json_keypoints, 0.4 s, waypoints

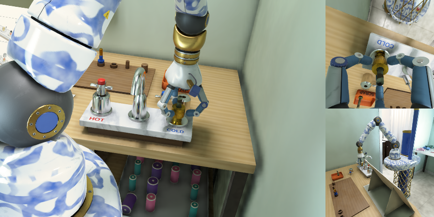R 442 -196 924, 0 0 -100, 19 98 0, 38, tips 0 -27 132, 23 13 132, -24 13 132. Base. Camera -282 -191 1372, 85 4 -52, 11 -99 10
{"arm": {"points": [441.9, -195.4, 1043.9, 436.5, -223.9, 924.0, 447.8, -167.2, 923.9], "thumb": [0.0, -27.1, 131.9], "index": [22.9, 13.2, 132.1], "middle": [-23.9, 13.3, 131.9]}, "base": [0.0, 0.0, 0.000]}

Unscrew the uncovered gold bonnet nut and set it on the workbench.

{"arm": {"points": [442.5, -195.1, 1043.7, 419.5, -209.7, 923.7, 465.8, -181.2, 923.7], "thumb": [0.0, -24.2, 133.0], "index": [21.0, 12.3, 133.1], "middle": [-20.8, 12.2, 132.8]}, "base": [0.1, 0.1, 0.000]}
